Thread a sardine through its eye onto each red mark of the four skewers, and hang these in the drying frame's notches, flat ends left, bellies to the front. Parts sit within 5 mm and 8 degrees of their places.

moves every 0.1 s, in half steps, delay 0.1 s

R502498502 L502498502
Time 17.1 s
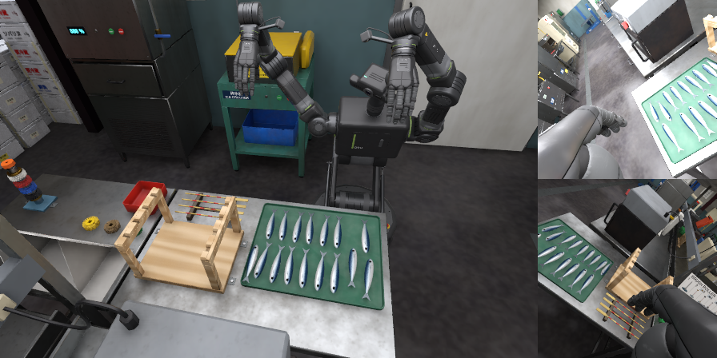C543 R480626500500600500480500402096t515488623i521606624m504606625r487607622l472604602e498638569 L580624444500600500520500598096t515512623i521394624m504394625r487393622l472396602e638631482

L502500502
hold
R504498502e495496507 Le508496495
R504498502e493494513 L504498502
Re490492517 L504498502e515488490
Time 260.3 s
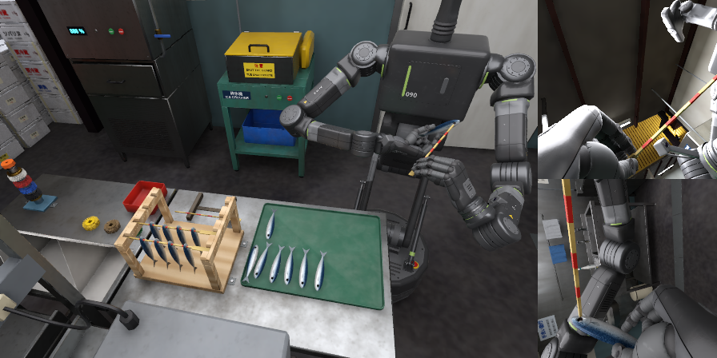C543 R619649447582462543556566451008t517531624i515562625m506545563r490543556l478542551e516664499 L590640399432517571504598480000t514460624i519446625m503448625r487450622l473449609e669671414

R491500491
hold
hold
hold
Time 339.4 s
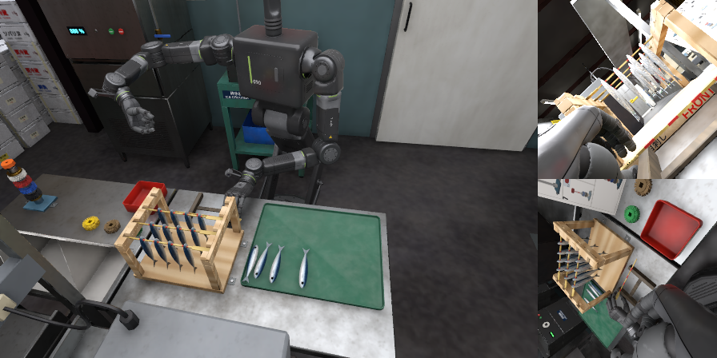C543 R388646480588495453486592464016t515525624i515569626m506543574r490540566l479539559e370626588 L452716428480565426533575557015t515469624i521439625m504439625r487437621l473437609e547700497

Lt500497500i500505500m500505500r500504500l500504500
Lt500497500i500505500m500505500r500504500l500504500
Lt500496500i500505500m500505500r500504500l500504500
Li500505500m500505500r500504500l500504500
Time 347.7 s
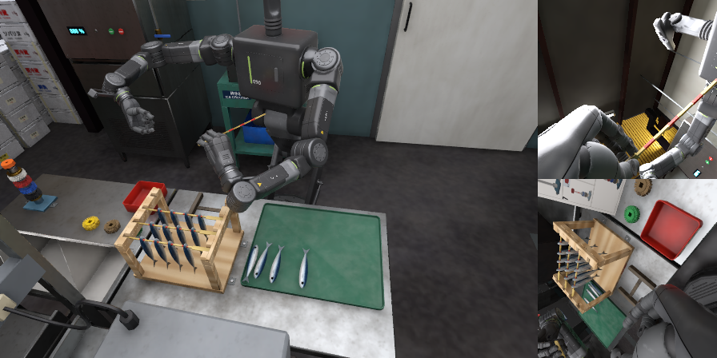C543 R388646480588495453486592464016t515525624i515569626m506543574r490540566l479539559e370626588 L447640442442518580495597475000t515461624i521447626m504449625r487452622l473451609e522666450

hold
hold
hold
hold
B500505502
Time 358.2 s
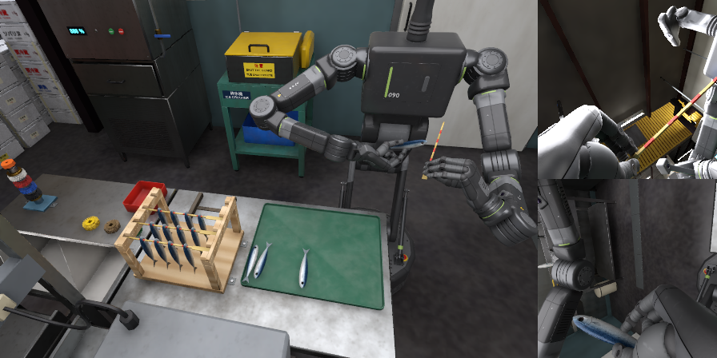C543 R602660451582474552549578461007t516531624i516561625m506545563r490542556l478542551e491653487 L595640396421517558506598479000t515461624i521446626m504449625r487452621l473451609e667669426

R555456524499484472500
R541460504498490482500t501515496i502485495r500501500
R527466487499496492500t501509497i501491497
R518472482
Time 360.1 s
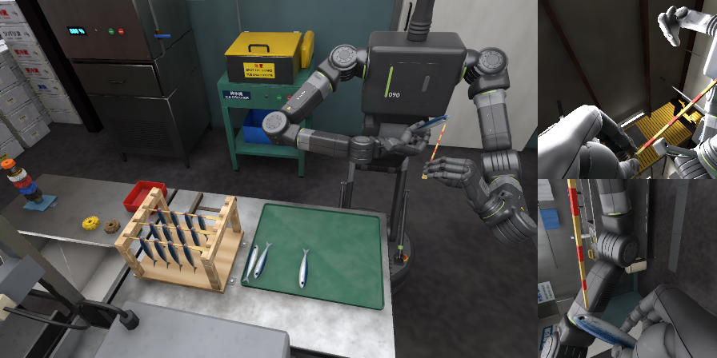C543 R613649451570461560566567466008t516530624i515562625m506545563r490543556l478542551e500658477 L595640396421517558506598479000t515461624i521446626m504449625r488452622l473451609e667669426

R505508493
R506506495
R504504498 Lr500501500
R500502496
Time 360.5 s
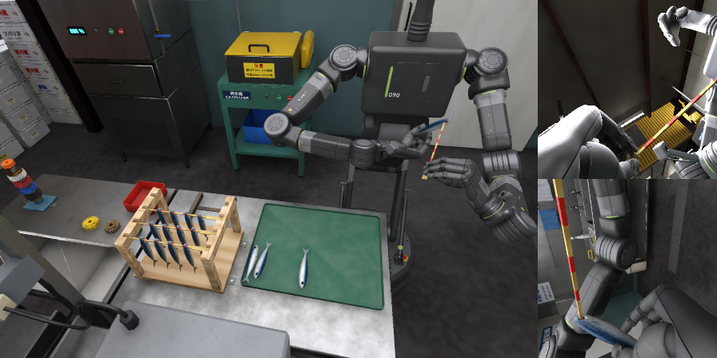C543 R614651450570461560566567466008t516530624i515562625m506545563r490543556l478542551e501659477 L595640396421517558506598479000t515461624i521446626m504449626r487452621l473451609e667669426

R495500492
R493498489 Lr501503499
R493498491
R497498494
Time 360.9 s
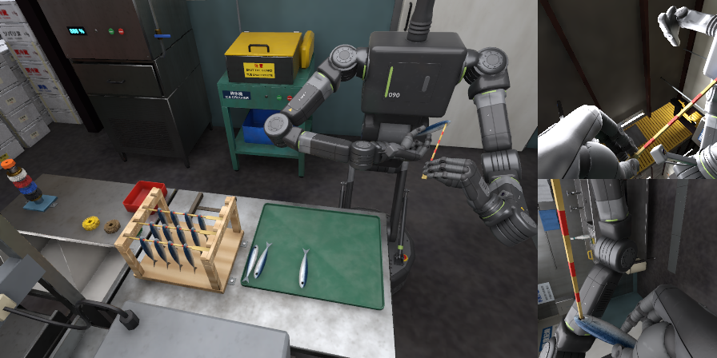C543 R613651448570461560566567466008t516530624i515562625m506545563r490543556l478542551e501659476 L595640396421517558506598479000t515461624i521447626m504449626r487452622l473451609e667669426

hold
hold
hold
R498500498
R493500493
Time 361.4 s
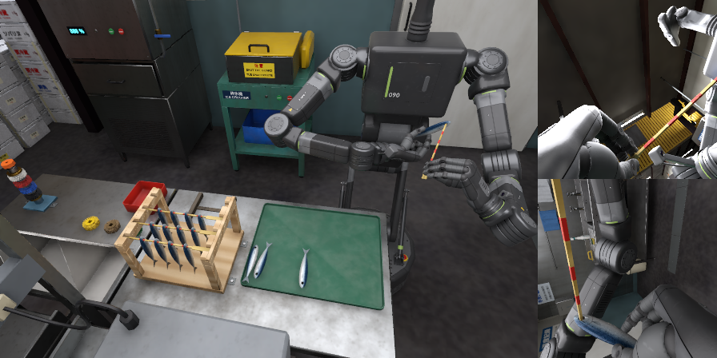C543 R613651447570461560566567466008t516530624i515562625m506545563r490543556l478542551e501659476 L595640396421517558506598479000t515461624i521447626m504449626r487452622l473451609e667669426

R488500481
R483500472
R476500460498502500500
R471500457
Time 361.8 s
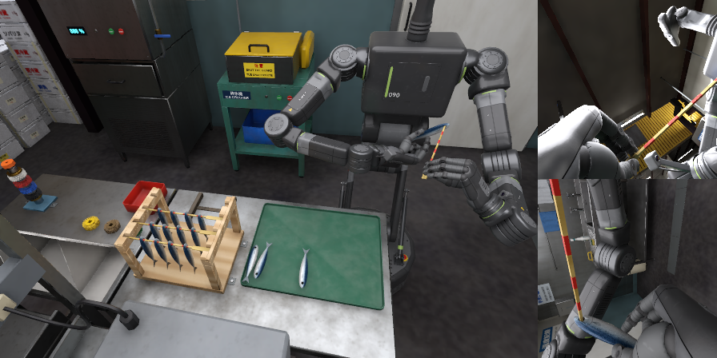C543 R610651443570461560566567466008t516530624i515562625m506545563r490543556l478542551e501658476 L595640396421517558506598479000t515461624i521447626m504449626r487452622l473451609e667669426

R469500453500502500500
R469500453500502500500e503488488
R471500453
R471500453498502500500
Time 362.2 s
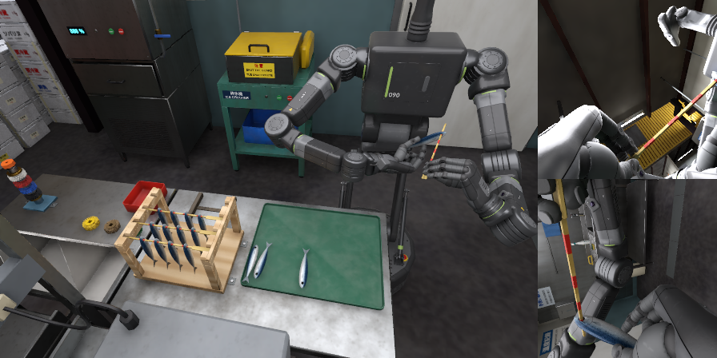C543 R603652433571461559566567465008t516530624i515562625m506545563r490543556l478542551e502657474 L595640396421517558506598479000t515461624i521447626m504449626r487452622l473451609e667669426

R471500453498502500500e511504487
R469500453e515510488
R469500453500502502500e517508486
R469500453e514498484
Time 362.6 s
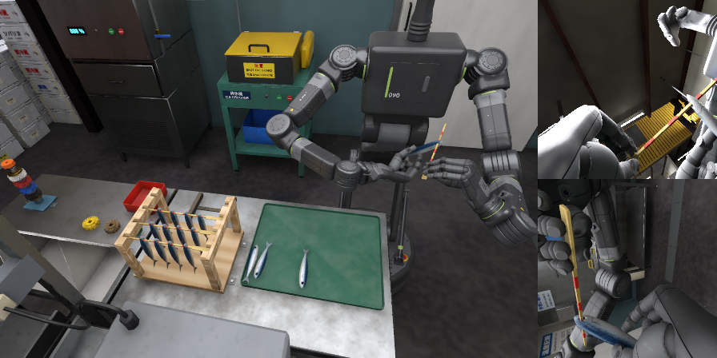C543 R596652423572462559565566463008t516530624i515562625m506545563r490543556l478542551e504658471 L595640396421517558506598479000t515461624i521447626m504449626r487452622l473451609e667669426

R469502453500504500500 Li500509497m500505497
R471500453t499510497
R473500459498502500500
R478498466
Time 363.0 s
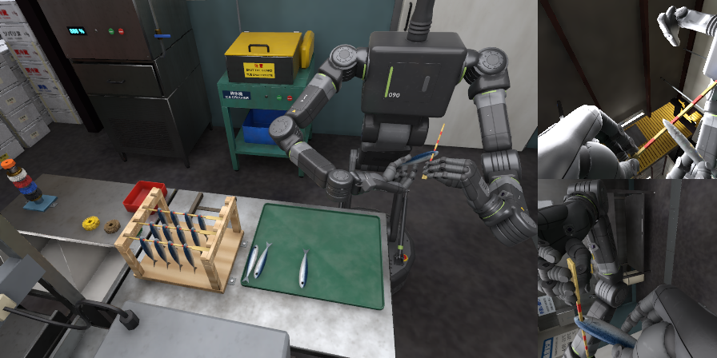C543 R590653413573462557564567462008t516530624i515562625m506545563r490543556l478542551e507656467 L595640396421517558506598479000t515461624i522446626m503449625r487452622l473451609e667669426

R485498477e517506488
R493498487500502500500e513510493
R497500494e510510497
hold
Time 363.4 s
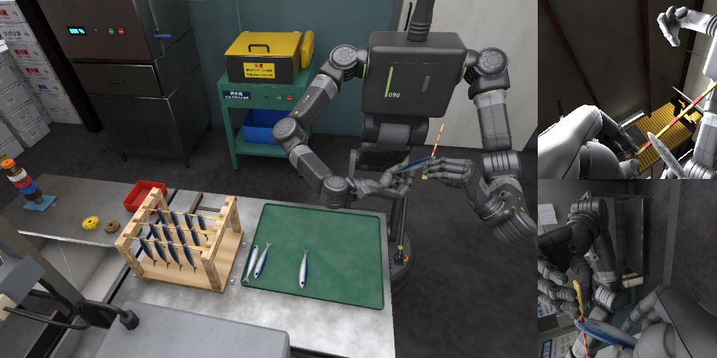C543 R587653409573463557564567461008t515531624i515562625m506545563r490543556l478542551e509657466 L595640396421517558506598479000t515461624i522447626m503449625r487452622l473451609e667669426

hold
R500498502
hold
Rt501505499i501495499
Rt499500500i500499500
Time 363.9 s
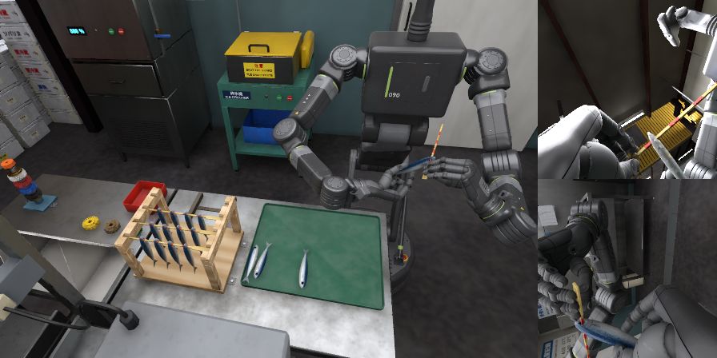C543 R587653408574463557564567461008t515530624i515562625m506545563r490543556l478542551e509658466 L595640396421517558506598479000t515461624i522447626m503449625r487452622l473451609e667669426

R500502502t500499500i500501500
R500510502t500498500i500501500
R502526502t500498500i500502500 Lt500484494r501503498
R502542504t500497500i500503500
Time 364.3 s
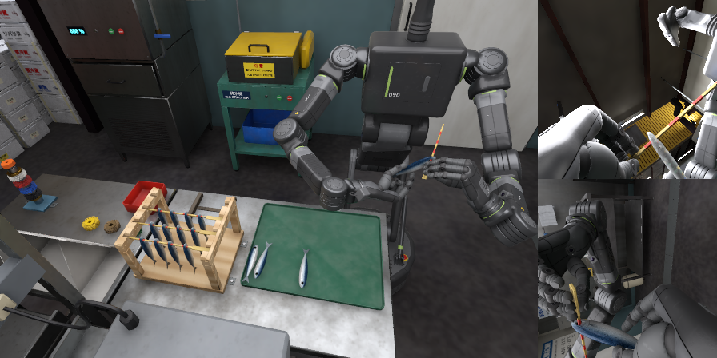C543 R587655408574463557564567461011t515528624i515564626m506545563r490543556l478542551e510658466 L595640396421517558506598479000t515461624i522447626m503449625r487452622l473451609e667669426

R500560504t500496500i500504500
R498572502500500502500t500497500m500499503r500498502l500499502
R490574497501504508500m500499506r500497504l500499503
R473566491502510516500i499501500m500500507r500498507l501498506
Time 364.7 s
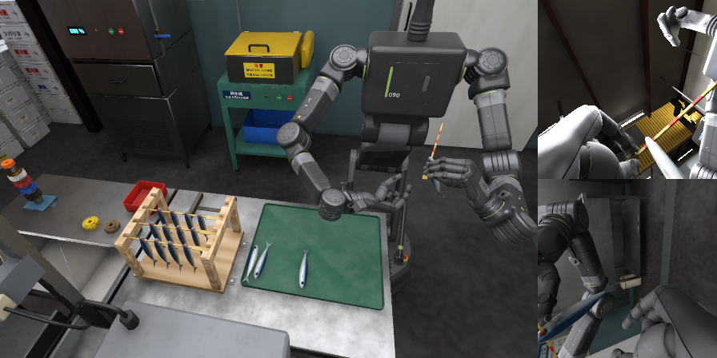C543 R586669408575464556562568461016t515525624i515568626m506544565r490541558l478541552e513663467 L595640396421517558506598479000t515461624i522447626m503450625r488452621l473451609e667669426

R448552484503518528500l500500504
R427542480504524540500i500501500m500501504r500500503l500499502e450464521
R413532475505530548500m500500502r500500502l500500502e439450527
R405528474508534551500m500500502r500500502e439446529
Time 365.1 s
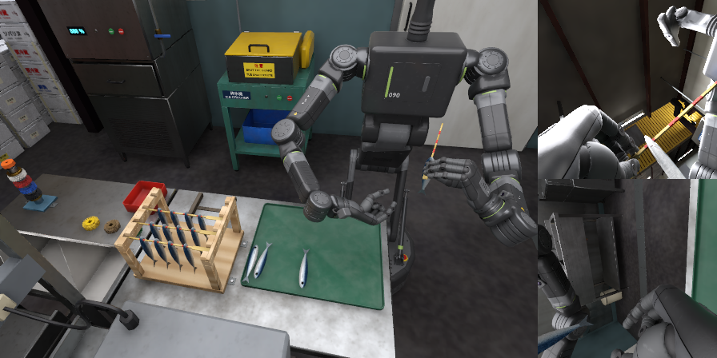C543 R573679404589482542537582456017t515525624i515569626m506544571r490540563l478540556e504658471 L595640396421517558506598479000t515461624i522447626m503450625r488452621l473451609e667669426

R405524474508534551500m500500502r500500502e447448528 Li498509496m501504498r500501499
R405524474506536552500r500500502l500500502e453448527
R407524476506536552500m500500502e460450524
R407524478506536552500e466452522
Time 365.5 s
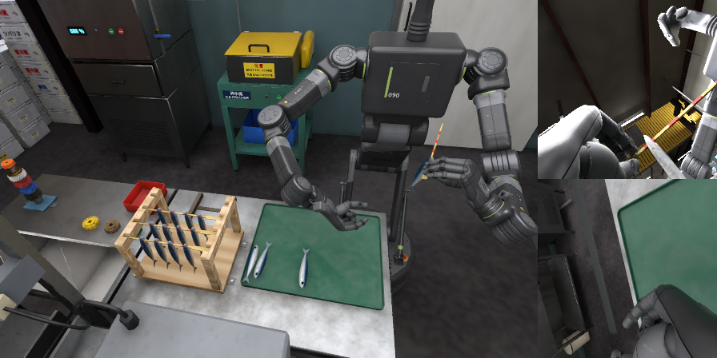C543 R554686398597514519496590456017t515525624i515569626m506544573r490540566l478540559e494647477 L594640396421517558506598479000t515461624i521446626m504449625r487452621l473451609e667669426

R409524480505536550500m500499501l501499501e472456519
R411524481503536550500
R411524481503538550500l501500500
R412524483504538552500
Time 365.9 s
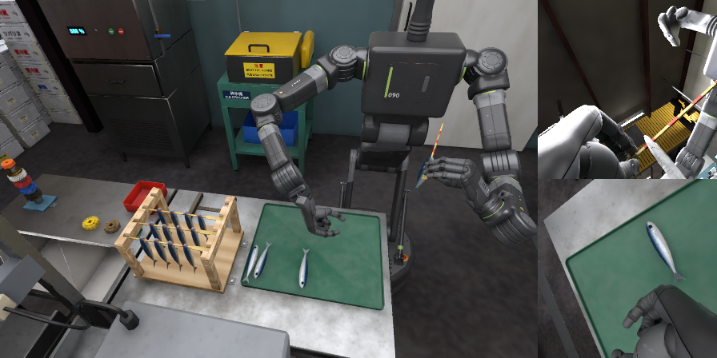C543 R535693393589546496456583466017t515525624i515569626m507543574r490540566l479539560e489639481 L594640396421517558506598479000t515461624i521446626m504449625r487452621l473451609e667669426

R412524485503538550500
R414524487501538550500
R414524489501540550500
R417524491501540550500
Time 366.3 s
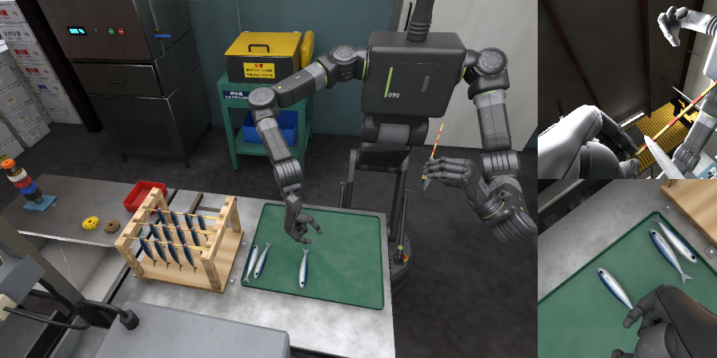C543 R516699389565573477424563484017t515525624i515569626m507543574r490540566l479539559e488635481 L594640396421517558506598479000t515461624i521446626m504449625r487452621l473451609e667669426

R419524493499540550500e510488477
R421526494499540550500
R421526498497538551500
R424528502497538551500
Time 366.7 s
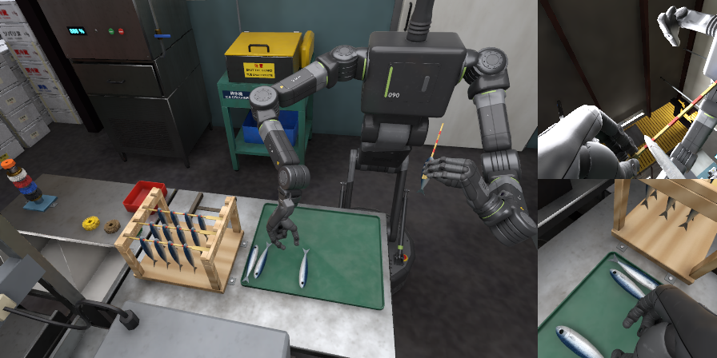C543 R498705388529589464406533507017t515525624i515569626m507543574r490540566l479539559e490634478 L594640396421517558506598479000t515461624i521446626m504449625r487452621l473451609e667669426

R430526504497538549500
R440522504497534543500
R454516505498526534500
R468512505499518524500
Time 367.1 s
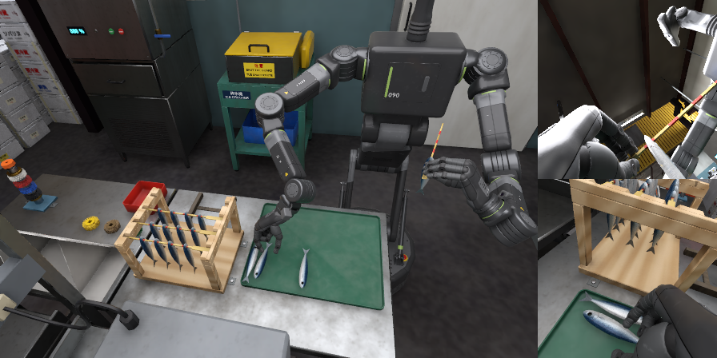C543 R483710388493591460404506528017t515525624i515569626m507543574r490540566l479539559e494638472 L594640396421517558506598479000t515461624i521446626m504449625r487452621l473451609e667669426

R484506504500510514500
hold
hold
hold
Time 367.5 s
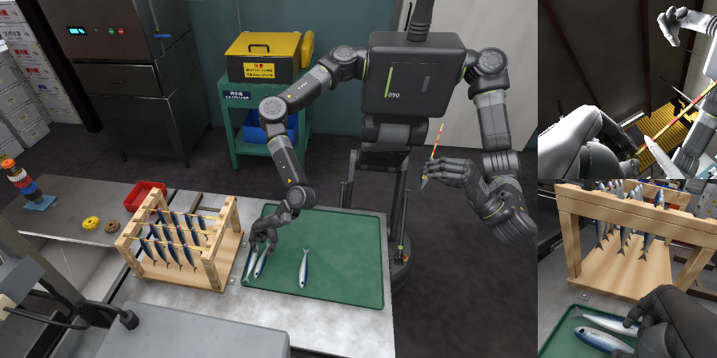C543 R481711388486591460405500533017t515525624i515569626m507543574r490540566l479539559e496639471 L594640396421517558506598479000t515461624i521446626m504449625r487452621l473451609e667669426

hold
hold
hold
R504496502
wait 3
R502506500t501503500i500497500
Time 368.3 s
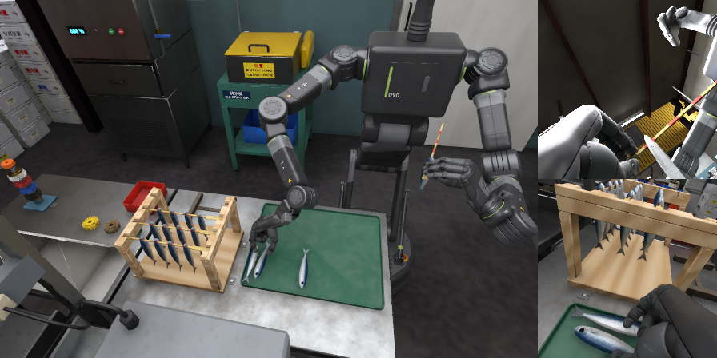C543 R481711388486591460405500533017t515525624i515569626m507543574r490540566l479539559e496639471 L594640396421517558506598479000t515461624i521446626m504449625r487452621l473451609e667669426

R504516500t501506499i500494499
R506524501t500502500i499497500 Lt500484494r500501500
R506526501t500506499i500494499r500500499e511510489
R504524502t500499500i500501500r500499500
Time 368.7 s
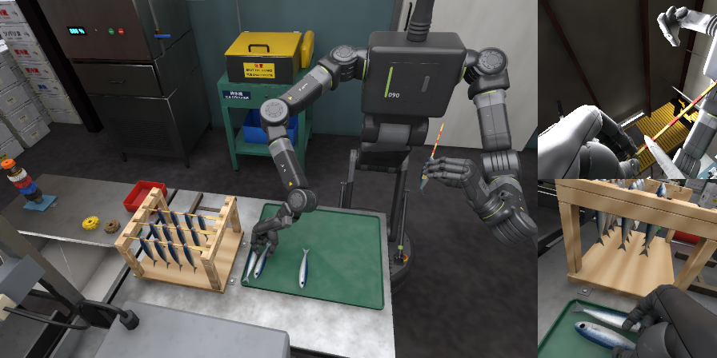C543 R482716388486591460405500533010t515529624i515565625m507543574r490540566l479539559e497641469 L594640396421517558506598479000t515461624i521447626m504449625r487451621l473451609e667669426

R504518500r500499500
R502512502
R502508502t500502500i500498500
Rt501511497i501489497m500500498r500501498l500500499
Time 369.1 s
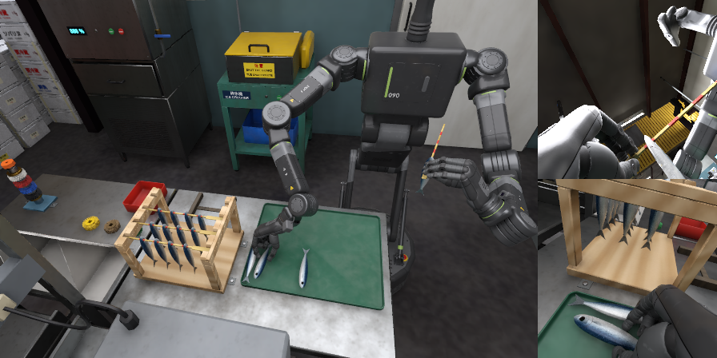C543 R482719388486591460405500533011t515528624i516565625m507543574r490540566l479539559e498643469 L595640396421517558506598479000t515461624i521446626m504449625r487451622l473451609e667669426

Rt502520494i503481494m500500497r500500497l500500497
Rt501522493i503480493m500500497
R500500502i503481493m500500497r500500497
R500494502m500500497r500500497l501501498
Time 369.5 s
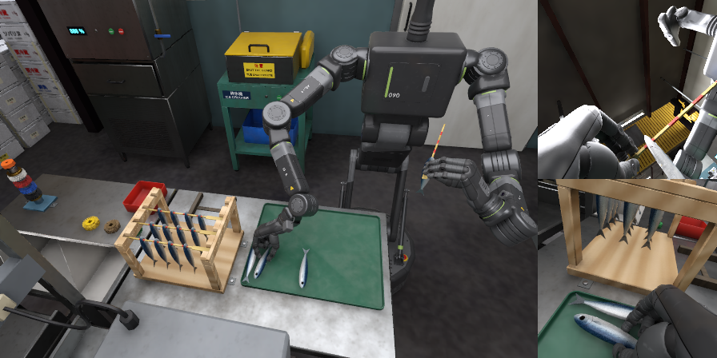C543 R482719388486591460405500532006t516531624i516561625m507543571r490540563l479539557e499643469 L595640396421517558506598479000t515461624i521446626m504449625r487451622l473451609e667669426

R502486504500500500500m500500497l501501498
R511472505500498496500t501517495i503484495m500500497r500500497l501501498
R525462509501492488500t501510497i502491497m500500497l500500498
R546456517502484478500t500507498i501493498m500500497r500501497l500500498
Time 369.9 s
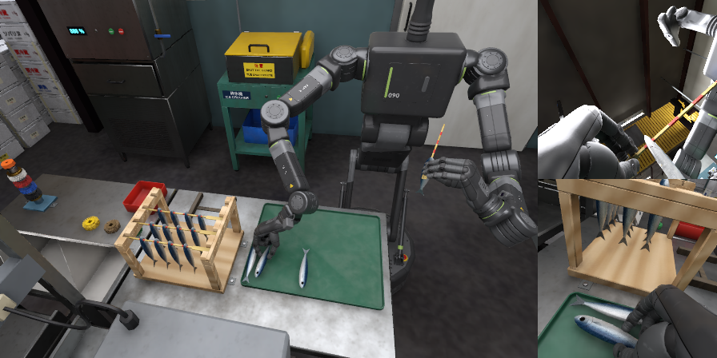C543 R484715389490591460405503531006t515532624i516562625m507544567r490540560l479540554e496640471 L594640396421517558506598479000t515461624i521446626m504449625r487451622l473451609e667669426

R565456525505474467500m500500497l500500498
R584456531504468461500t501509498i501490497r500501498l500501498e463468546
R596458536503462455500t501511497i502488496m500501498e465470548
R605460541503460451500t501514496i502486496r500501499e467476552
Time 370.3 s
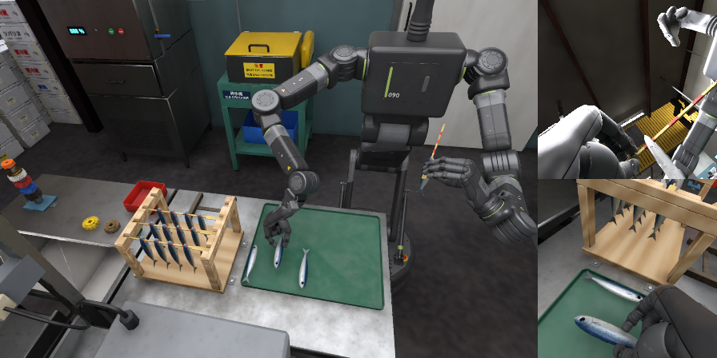C543 R500707394521591463404527512007t515531624i516562625m507544564r490541557l478541552e489635480 L594640396421517558506598479000t515461624i521446626m504449625r487451622l473451609e667669426

R607458545503460451500t502516495i503484495l500501499
R610456548503460451500t502518494i503482494r499501499
R610456552501460452500t502520493i503480492r499501499
R610456554501460452500r499502499
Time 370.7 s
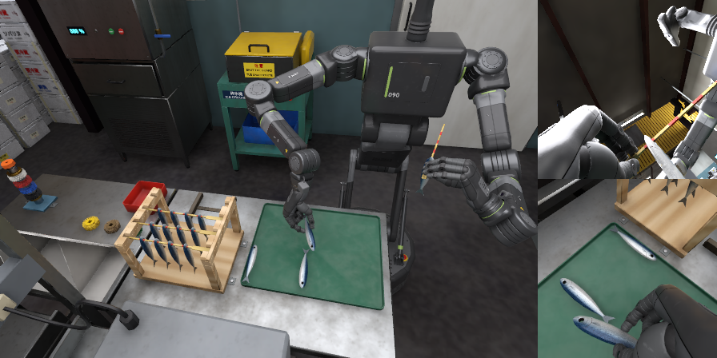C543 R523699403557578474418556488007t515531624i516561625m507545563r490542556l478542551e484632490 L594640396421517558506598479000t515461624i521446626m504449625r487451622l473451609e667669426

R613456556499460452500t502522492i503479492
R613458556499460452500
R611458558499460454500e494500519
R609456559497460454500
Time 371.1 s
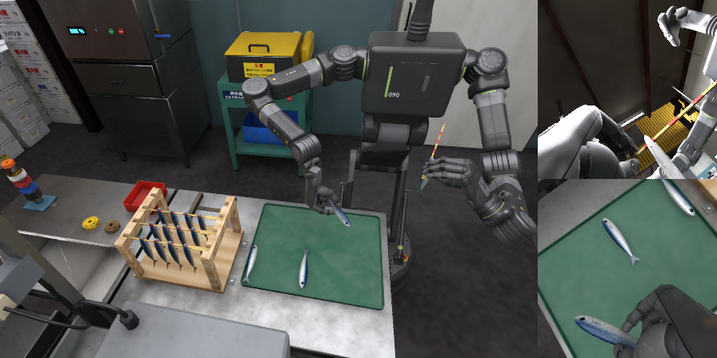C543 R545690415583556492445577469006t515532624i515561625m507545563r489543556l478542551e482632495 L594640396421517558506598479000t515461624i521446626m504449625r487451622l473451609e667669426

R609456561497462452500
R609458563497462452500 Lr501503499
R609456563497462452500
R610454565497462452500
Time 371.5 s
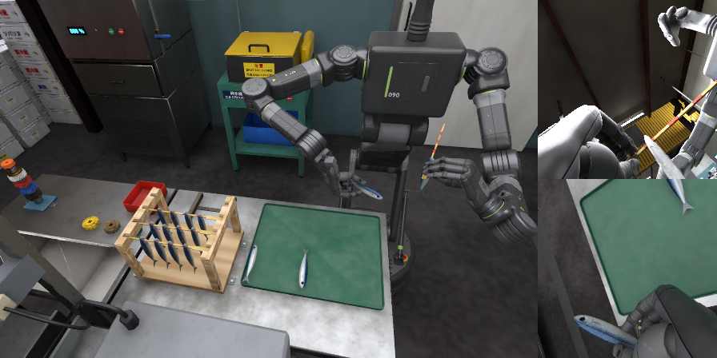C543 R567680427595527515481588457006t515532624i515562625m507545563r489543556l478542551e482636497 L594640396421517558506598479000t515461624i521446626m504449625r487452622l473451609e667669426

R608454565497464452500
R608454569495464450500
R606454571495464450500
R602454571497464450500e529556471
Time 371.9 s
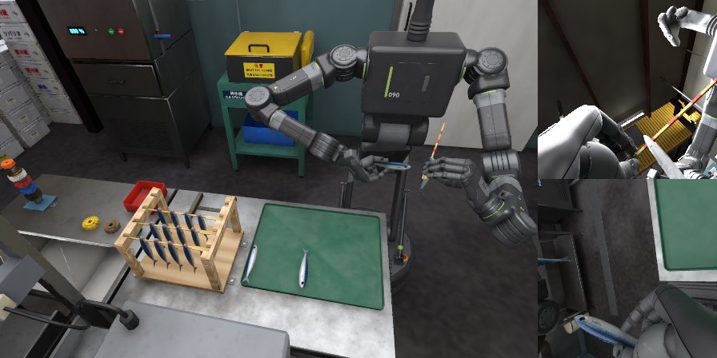C543 R588670441592497538522586454005t515533623i515561625m507544563r489543556l478542551e486644493 L594640396421517558506598479000t515461624i521446626m504449625r487452622l473451609e667669426

R598452572497464450500
R591454563495468454500
R580454548496474460500
R561456526497482472500t502517495i503483494
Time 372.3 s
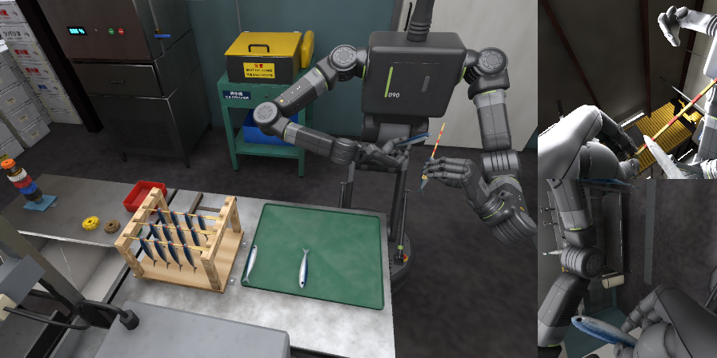C543 R606660454577471558557572460005t515533623i515561625m507544563r489543556l478542551e494656486 L595640396421517558506598479000t515461624i521446626m504449625r487452622l473451609e667669426

R545458507500490482500t502515496i503485495
R529464489499496492500t501508498i501491497m500501499
R520472482500498498500
R512478483
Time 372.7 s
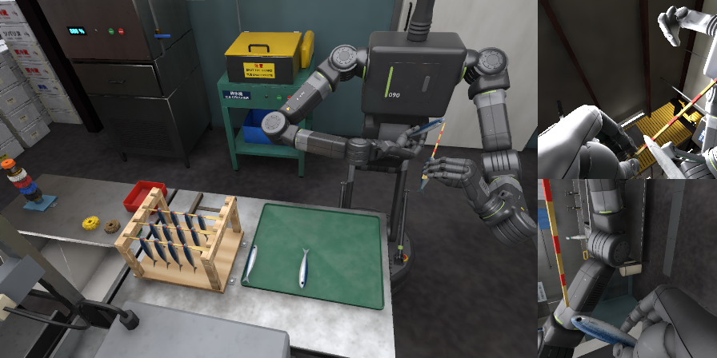C543 R612653453571466562564567463007t515532624i515562625m507545562r489543556l478542551e499659480 L595640396421517558506598479000t515461624i521446626m504449625r487452622l473451609e667669426

R507486491
R504492496
hold
hold
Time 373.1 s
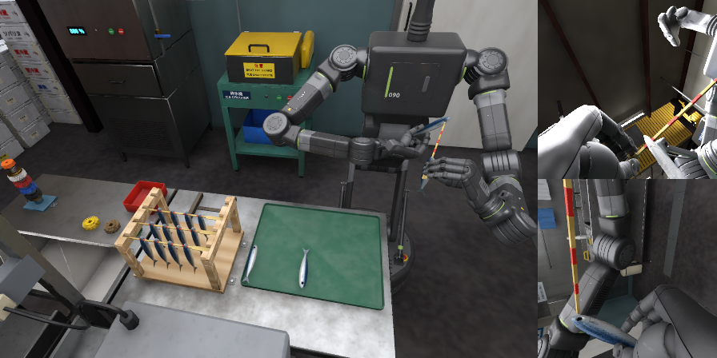C543 R613651451571466562564567463007t515532624i515562625m507545562r489543556l478542551e500659478 L595640396421517558506598479000t515461624i521446626m504449625r487452622l473451609e667669426

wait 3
R500500504
hold
hold
R500498502
hold
hold
R500498500502502498500
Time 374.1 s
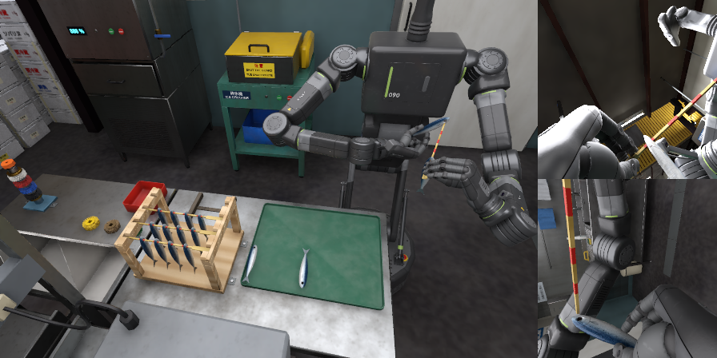C543 R613651451571466561564567463007t515532624i515562625m507545562r489543556l478542551e500659478 L595640396421517558506598479000t515461624i521446626m504449625r487452622l473451609e667669426

R500498500506506497500
R498500498508508495500
R498498498506506495500
R497498494504504498500
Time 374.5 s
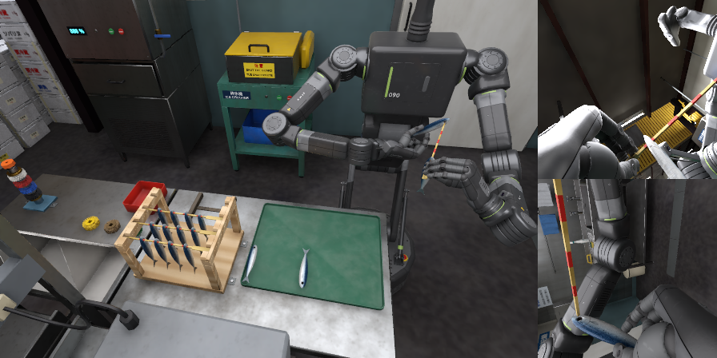C543 R613651450572462557565567463007t515532624i515562625m507545562r489543556l478542551e499660480 L595640396421517558506598479000t515461624i521446626m504449625r487452622l473451609e667669426

R495498492
R495500488
R495500490
R497498494
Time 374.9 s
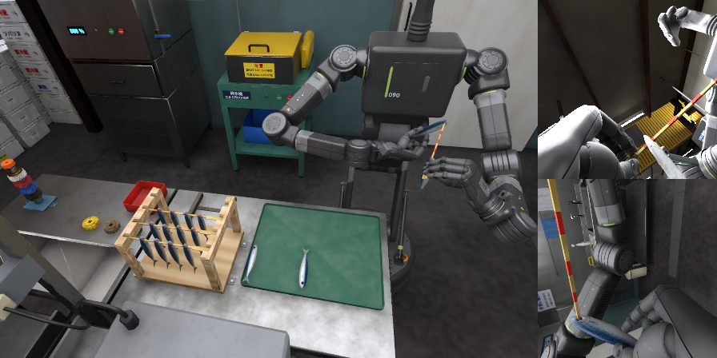C543 R611651448573461556564567463007t515532624i515562625m507545562r489543556l478542551e499660480 L595640396421517558506598479000t515461624i521446626m504449625r487452622l473451609e667669426

hold
Li499508497
hold
hold
R498498498
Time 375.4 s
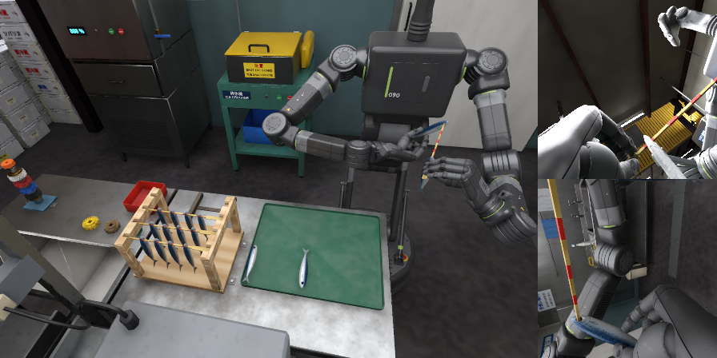C543 R611651448573461556564567463007t515532624i515562625m507545562r489543556l478542551e499660480 L595640396421517558506598479000t515461624i521446626m504449625r487452622l473451609e667669426

R495500492
R488500481
R483500472e501492492
R476500460e501490490
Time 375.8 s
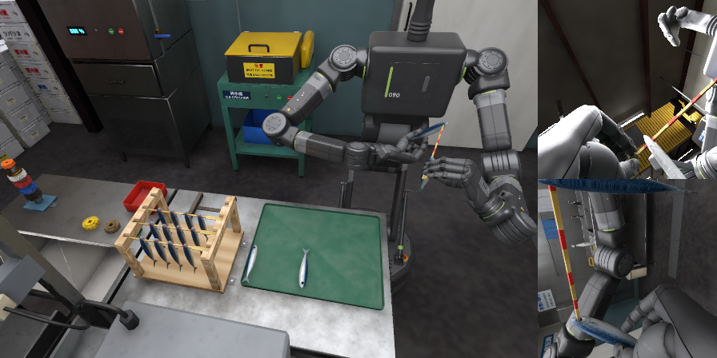C543 R609652444573461556564567463007t515532624i515562625m507545562r489543556l478542551e499660480 L595640396421517558506598479000t515461624i521446626m504449625r487452622l473451609e667669426

R473502455e505492487
R471502453
R471500453
R471500451
